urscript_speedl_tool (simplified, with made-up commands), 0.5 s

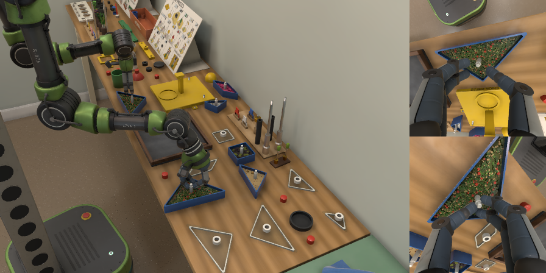R -36 920 910, -10 99 4, -93 -11 36, 0, tips 0 -8 145, 12 13 147, -12 3 144. L -317 879 1436, 0 99 -11, -14 11 98, 26, tips 0 22 145, 12 -21 147, -12 -21 147. Base. Camera 1774, 0 62 78, 100 0 0

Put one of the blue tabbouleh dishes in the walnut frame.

right: speedl(in_tool([-0.007, 0.020, -0.140, 0.00, 0.00, 0.02]), a=5)
right: rq_move(255)
right: set_thumb([0.000, -0.003, 0.000])
right: set_index([0.000, 0.001, 0.000])
right: set_middle([0.000, 0.003, 0.000])
left: speedl(in_tool([-0.010, -0.004, 0.018, -0.01, 0.01, 0.05]), a=5)
left: rq_move(201)
left: set_thumb([0.000, 0.000, 0.000])
left: set_index([0.000, 0.000, 0.000])
left: set_middle([0.000, 0.000, 0.000])
set_base([0.000, 0.000, 0.000])
